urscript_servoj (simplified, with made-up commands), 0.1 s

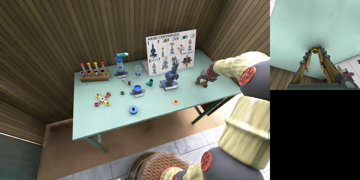R joints 14 16 24 90 1 23 -1, 716 -165 28, 42 -10 -90, 24 97 0, 26. Torso joints 49. Base. Camera 48 206 711, 57 13 -81, 22 -98 0
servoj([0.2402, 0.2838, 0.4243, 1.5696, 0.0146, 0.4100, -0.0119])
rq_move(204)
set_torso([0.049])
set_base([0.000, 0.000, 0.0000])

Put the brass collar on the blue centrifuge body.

servoj([0.2337, 0.2754, 0.4142, 1.5667, -0.0183, 0.4360, 0.0188])
rq_move(219)
set_base([0.000, 0.000, -0.0001])
